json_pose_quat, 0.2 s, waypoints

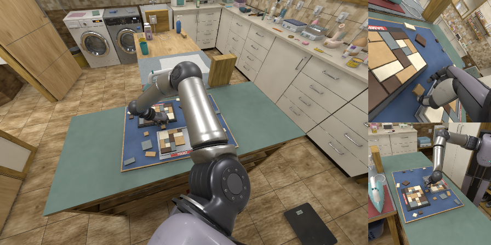R 436 -368 47, 0 0 -100, -60 -80 0, 22, tips 12 15 104, 13 63 105, 5 37 62, -8 34 55. Base. Head -57 52. Camera 92 -65 632, 34 -51 -79, -84 -55 0
{"arm": {"position": [0.436, -0.368, 0.047], "rotation": [0.001, -0.948, 0.319, -0.001], "gripper": 0.022, "thumb": [0.012, 0.015, 0.104], "index": [0.013, 0.063, 0.105], "middle": [0.005, 0.037, 0.062], "ring": [-0.008, 0.034, 0.055]}, "base": [0.000, 0.000, 0.000], "head": [-0.990, 0.910]}

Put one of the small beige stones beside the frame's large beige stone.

{"arm": {"position": [0.435, -0.369, 0.030], "gripper": 0.023, "thumb": [0.013, 0.015, 0.105], "ring": [-0.008, 0.033, 0.055]}}
